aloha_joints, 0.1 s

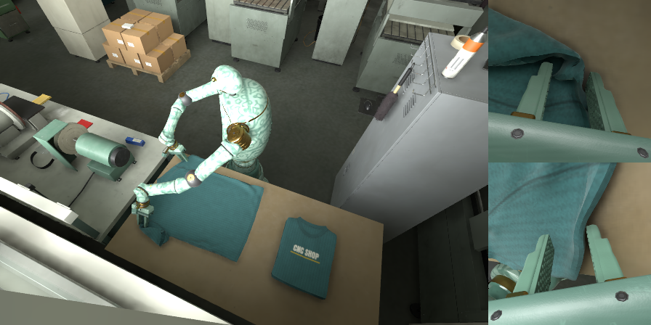R joints 82 3 -101 68 130 -85 25, 423 58 25, -36 21 -91, 78 -46 -42, 35. L joints 68 29 -61 38 52 -83 -80, 651 483 22, 22 53 -82, 88 -47 -6, 35. Torso joints 315. Base. Camera 170 1025 1283, -9 -58 -81, -99 14 2
[1.190, 0.512, -1.058, 0.671, 0.910, -1.453, -1.396, 0.32, 1.429, 0.053, -1.762, 1.186, 2.262, -1.483, 0.434, 0.32, 0.315, 0.000, 0.000, 0.000]

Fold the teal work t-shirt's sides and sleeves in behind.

[1.198, 0.516, -1.052, 0.688, 0.918, -1.480, -1.389, 0.32, 1.441, 0.060, -1.758, 1.197, 2.272, -1.491, 0.442, 0.32, 0.315, 0.000, 0.000, 0.000]
